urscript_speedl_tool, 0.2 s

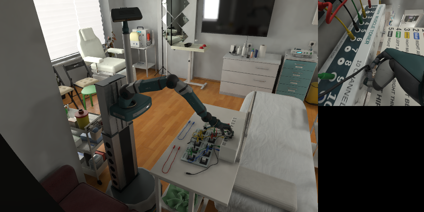R 491 937 1162, 41 66 -63, 84 -1 54, 6, tips 17 30 106, 18 59 108, 7 44 66. Base. Camera 1915, -1 49 87, 100 3 0

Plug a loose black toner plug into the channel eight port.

speedl(in_tool([-0.005, 0.002, -0.001, 0.01, -0.01, -0.01]), a=5)
rq_move(255)
set_thumb([-0.005, -0.008, 0.001])
set_index([-0.002, -0.005, -0.002])
set_middle([0.000, 0.000, 0.000])
set_base([-0.001, 0.000, 0.00])
